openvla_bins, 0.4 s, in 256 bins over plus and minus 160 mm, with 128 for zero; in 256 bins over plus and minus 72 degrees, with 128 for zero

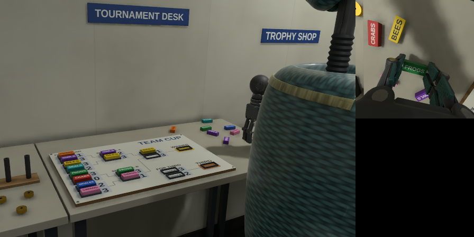R 332 80 1507, -6 95 30, -88 9 -47, 55. Base. Camera 545, 5 -95 -29

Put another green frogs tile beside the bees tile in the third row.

76 114 102 131 81 113 101 128 128 128
